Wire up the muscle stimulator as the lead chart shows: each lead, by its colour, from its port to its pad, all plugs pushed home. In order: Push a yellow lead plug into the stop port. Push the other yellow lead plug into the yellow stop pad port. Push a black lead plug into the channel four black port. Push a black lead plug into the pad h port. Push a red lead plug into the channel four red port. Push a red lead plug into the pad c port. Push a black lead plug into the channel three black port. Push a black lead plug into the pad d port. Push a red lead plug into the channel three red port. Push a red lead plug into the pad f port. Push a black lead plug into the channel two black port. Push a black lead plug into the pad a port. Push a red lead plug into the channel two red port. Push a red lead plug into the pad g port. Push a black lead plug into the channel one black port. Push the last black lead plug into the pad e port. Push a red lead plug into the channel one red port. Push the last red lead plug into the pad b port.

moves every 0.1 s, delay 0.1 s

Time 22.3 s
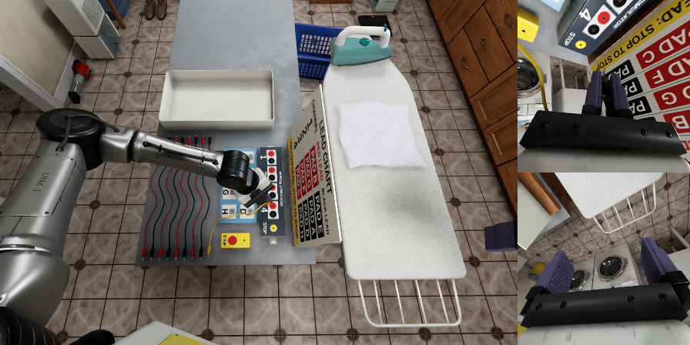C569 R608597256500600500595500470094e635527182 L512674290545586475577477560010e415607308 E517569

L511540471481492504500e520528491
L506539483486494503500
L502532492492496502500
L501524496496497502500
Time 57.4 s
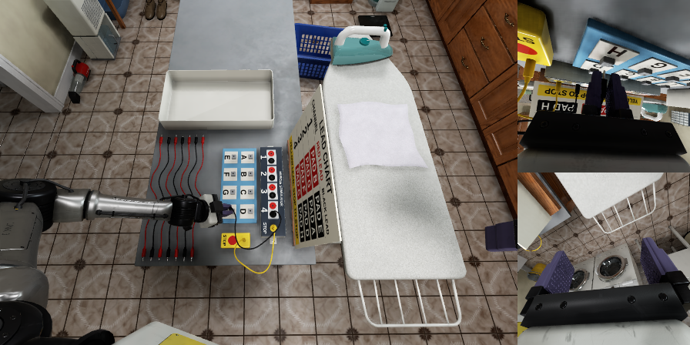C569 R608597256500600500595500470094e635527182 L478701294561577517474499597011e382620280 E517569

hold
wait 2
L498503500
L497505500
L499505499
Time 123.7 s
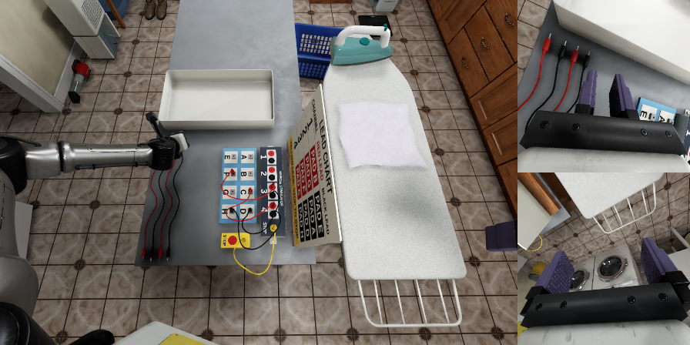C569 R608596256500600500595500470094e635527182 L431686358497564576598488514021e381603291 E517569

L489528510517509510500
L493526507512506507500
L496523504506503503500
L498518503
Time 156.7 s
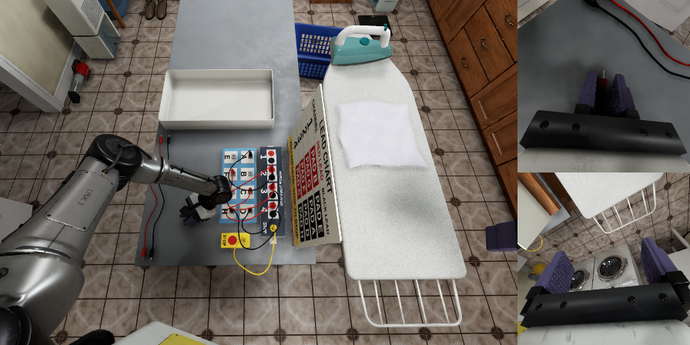C569 R608596256500600500595500470094e635527182 L439709287428554456448500585022e422619303 E517569

L500501501500500500478
hold
hold
hold
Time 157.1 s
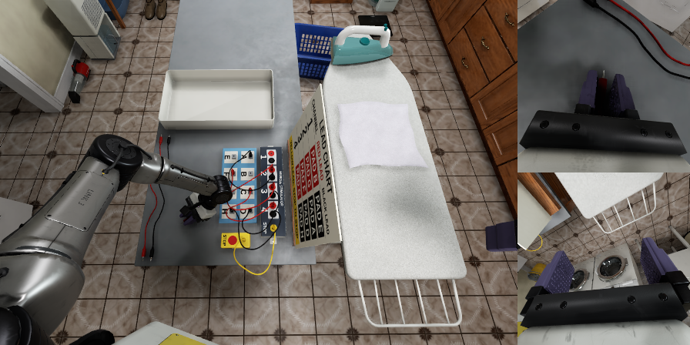C569 R608596256500600500595500470094e635527182 L439709287428554456448500585019e422619303 E517569

hold
hold
hold
hold
L501491500499501497500
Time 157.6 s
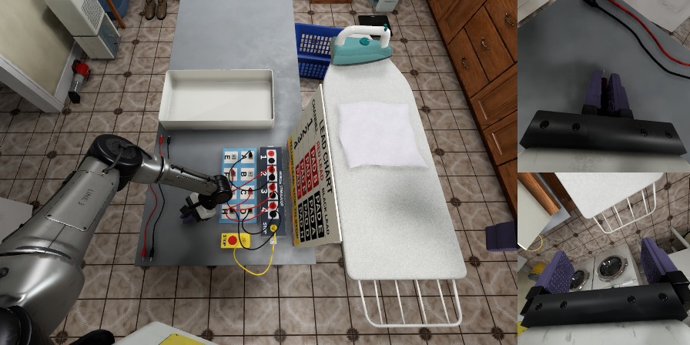C569 R608596256500600500595500470094e635527182 L439709287428554456448500585011e422619303 E517569

L501481501497502494500e489483508
L503473505495505489500
L506469507492507484500
L510466508491508479500
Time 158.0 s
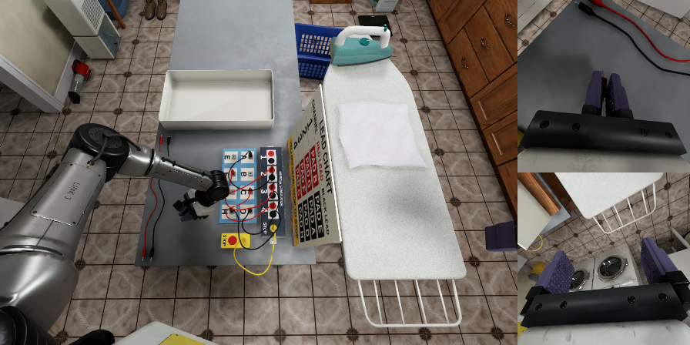C569 R608597256500600500595500470094e635527182 L440698289435562457456515588011e415610307 E517569

L512466510491508476500
L514468513492508475500
L515471514493508474500
L515474516495507473500
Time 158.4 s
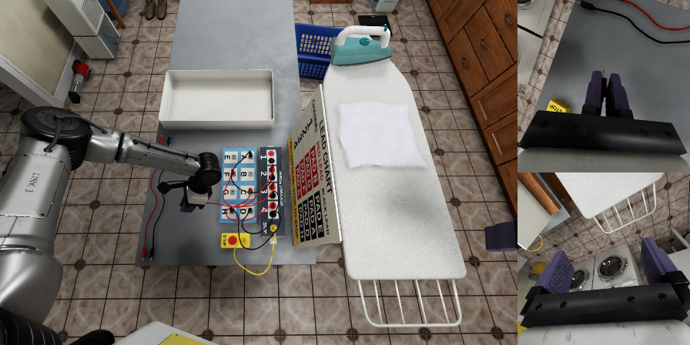C569 R608597256500600500595500470094e635527182 L446684294456578456478539590011e402598307 E517569

L515477519497507472500e475480495
L513481525499507472500
L511485530500506473500
L508493533502506473500
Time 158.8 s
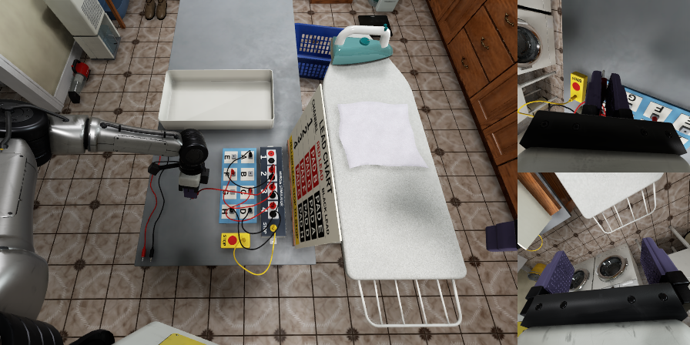C569 R608596256500600500595500470094e635527182 L452675305488589456506545589011e392591304 E517569

L506501534504506473500
L505512532506507474500
L505523528508507475500
L508533519509508475500
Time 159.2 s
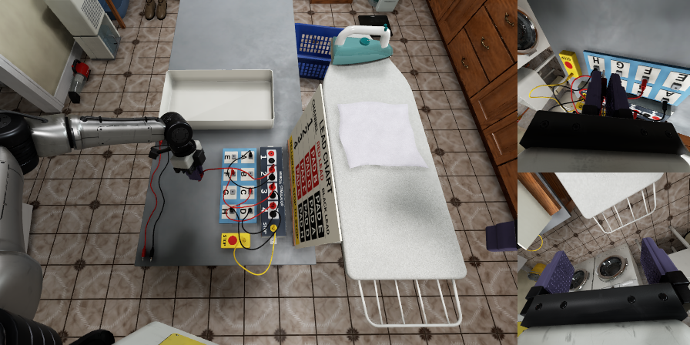C569 R608596256500600500595500470094e635527182 L455679319520591463531530590011e387594300 E517569

L511538510510508476500e502526490
L517539501511508478500e506528491
L524537495511508480500e510530491
L532528488507505488500
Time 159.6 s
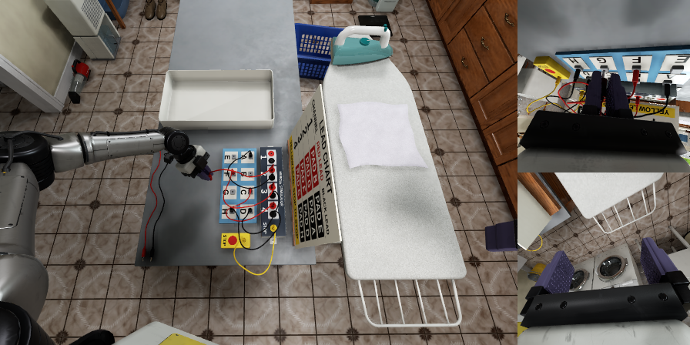C569 R608597256500600500595500470094e635527182 L462695321546584472548503588011e389607296 E517569

L536516484
L532507485
L523503488
L514501492
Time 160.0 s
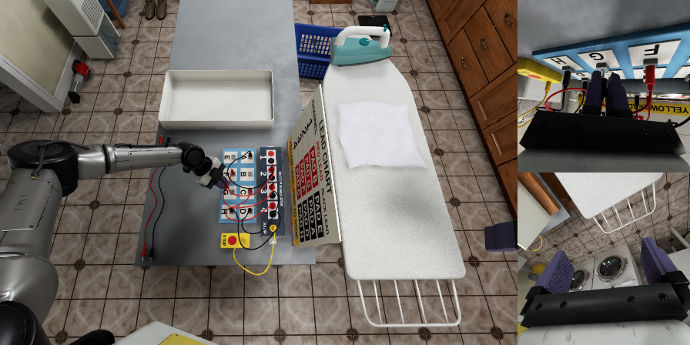C569 R608597256500600500595500470094e635527182 L475700315548583474549499587011e396612297 E517569

L509500496
L504500498
hold
hold
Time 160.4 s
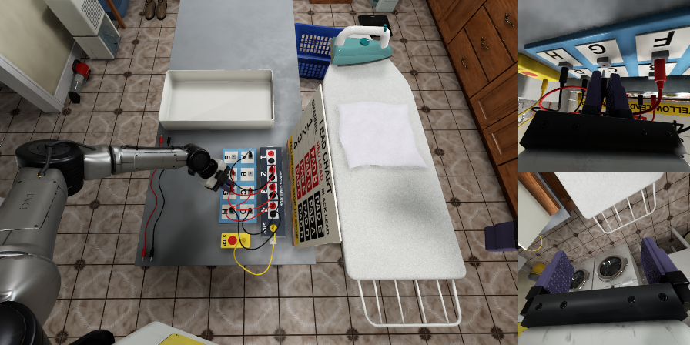C569 R608597256500600500595500470094e635527182 L478700314548583473549499587011e397612297 E517569

hold
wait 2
L499502500
L499503500
L500504500
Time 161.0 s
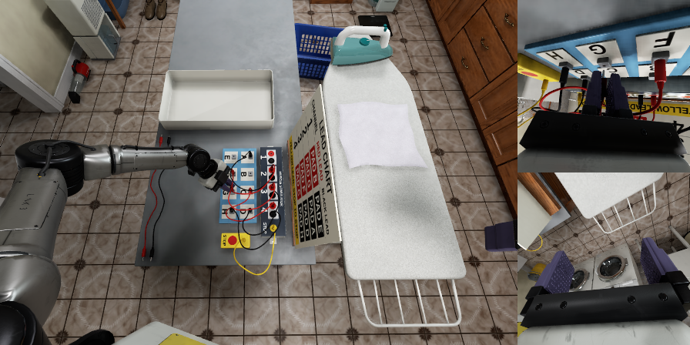C569 R608597256500600500595500470094e635527182 L478701314548583473549499587011e397613297 E517569

L500505501
L500507500
L500508500
L500510500e505504501
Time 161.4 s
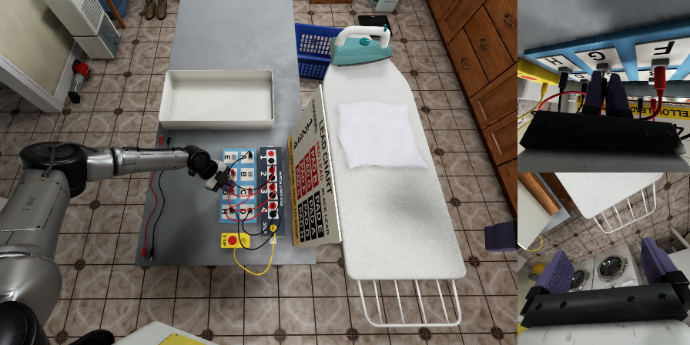C569 R608597256500600500595500470094e635527182 L478703314548583473549499587011e398615296 E517569

L500512500
L500509499
hold
L500502500501500501500
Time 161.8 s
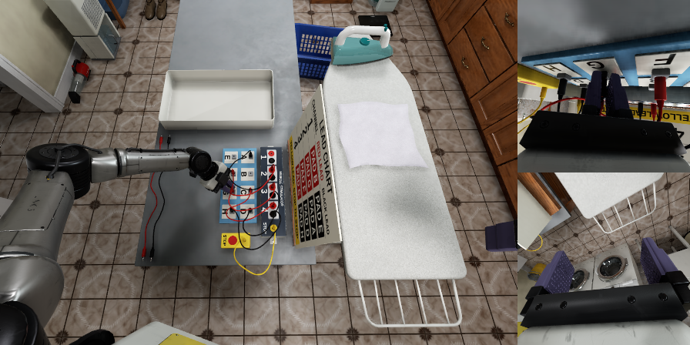C569 R608597256500600500595500470094e635527182 L478705314549583473549499587011e399615297 E517569

L500500500
L500499500
hold
hold
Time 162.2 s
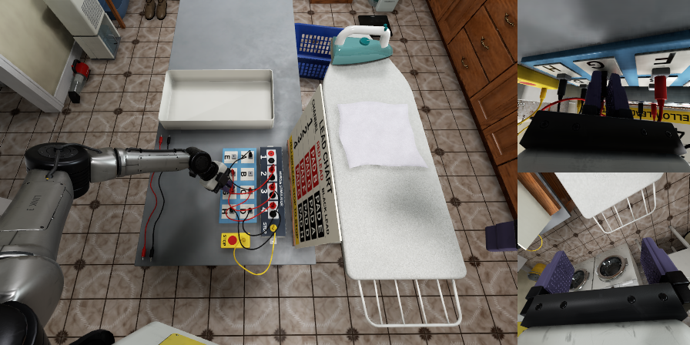C569 R608596256500600500595500470094e635527182 L478705314548584474549499587011e399615297 E517569

hold
hold
L500499500500500500514
L500499500500500500510
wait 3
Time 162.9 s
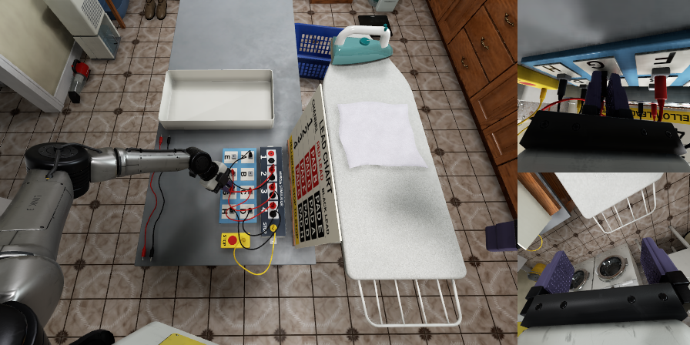C569 R608596256500600500595500470094e635527182 L478705314548584474549499587018e399615297 E517569

hold
L498495501
L494485503
L489473507501501501500
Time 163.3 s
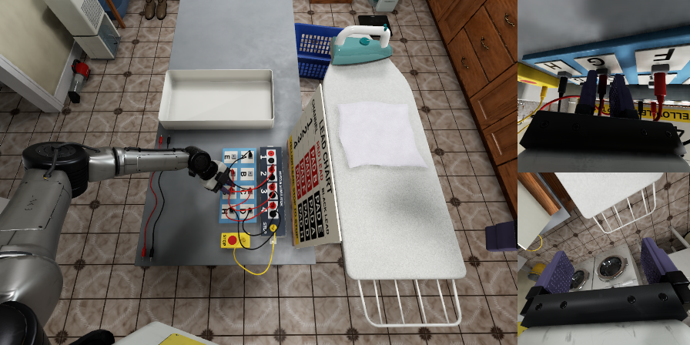C569 R608596256500600500595500470094e635527182 L477702315548584474549499587021e397613297 E517569

L484462510503502502500
L480456512508505505500e477464504
L477455515515508509500e478459505
L473460519520510512500
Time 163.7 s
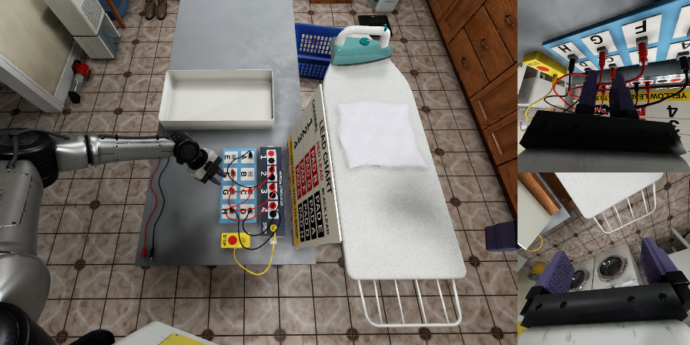C569 R608597256500600500595500470094e635527182 L468683320540590482556492582021e387598299 E517569

L468469522522511513500
L465479525522512513500
L463490526522512514500
L463498525522511514500
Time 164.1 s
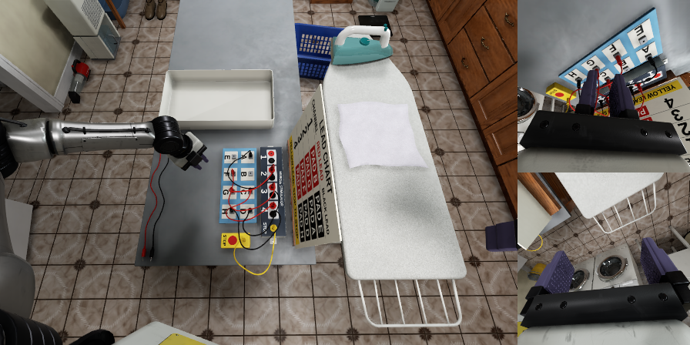C569 R608597256500600500595500470094e635527182 L453673331520598510572479566021e379588296 E517569

L465502524522511514500
L466505524523511514500
L466508524523511514500
L467510523522511513500
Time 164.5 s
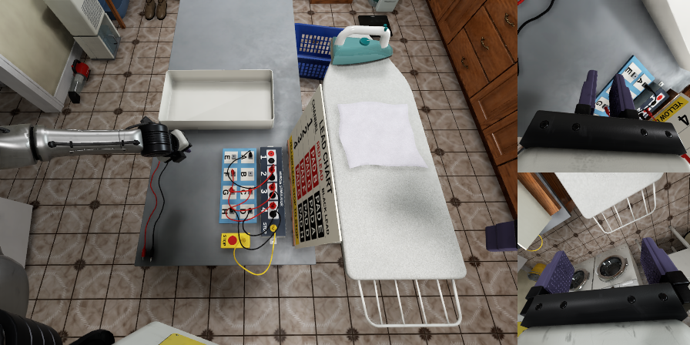C569 R608597256500600500595500470094e635527182 L438675342504591541587477544021e375588292 E517569

L468512522522512513500
L469514522522511513500e498510494
L469518522522510513500
L472522522521511513500
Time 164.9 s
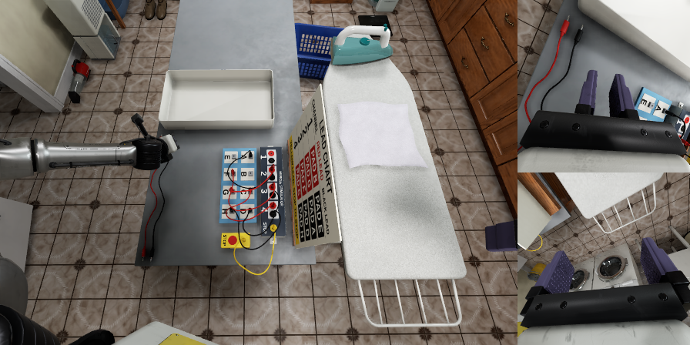C569 R608597256500600500595500470094e635527182 L424681352497573569596484522021e373592289 E517569

L474527520520511513500
L477529519519509511500
L483531516516508509500
L489529511511506507500
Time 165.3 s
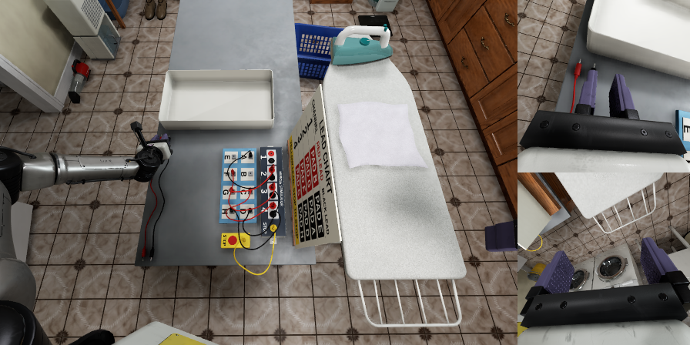C569 R608597256500600500595500470094e635527182 L414693360498550586600497504021e378605288 E517569

L494526506506503503500
L497520503
L499513501
L499507501
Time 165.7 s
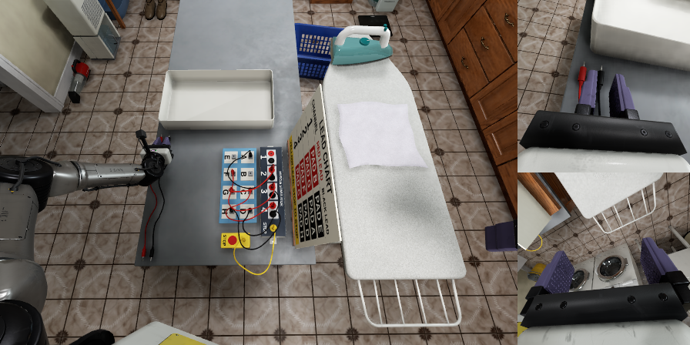C569 R608597256500600500595500470094e635527182 L412702362499545589600500501021e384612288 E517569

L500503500
hold
hold
hold
L499505512e510503506
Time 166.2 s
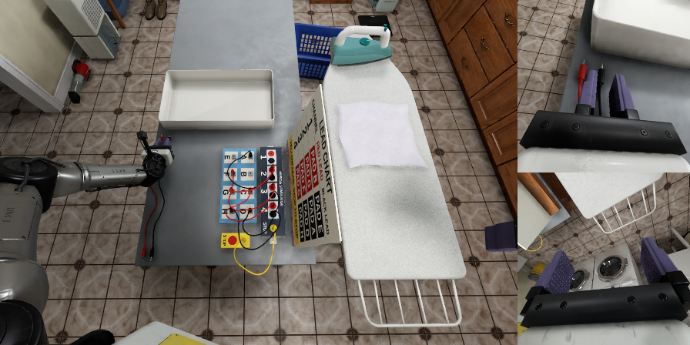C569 R608597256500600500595500470094e635527182 L412703362499546589600500502021e384613288 E517569

L498510522500501501500
L501511518
L500513506
L499510500
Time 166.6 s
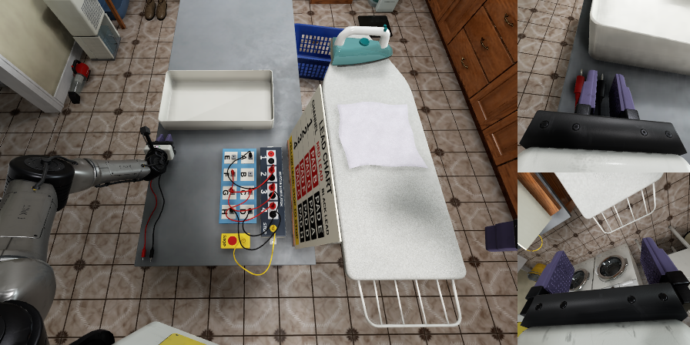C569 R608597256500600500595500470094e635527182 L412708369499545589600500501021e391617290 E517569

L500504501
L500501501
hold
L500501499500500500479
hold
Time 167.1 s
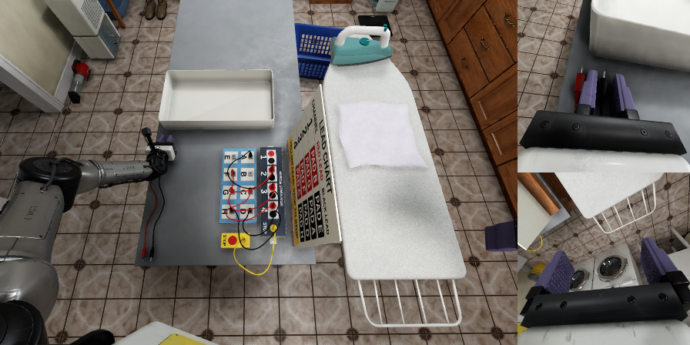C569 R608597256500600500595500470094e635527182 L412709369499545589600500501021e392618290 E517569

hold
L499501500500500500500
hold
hold
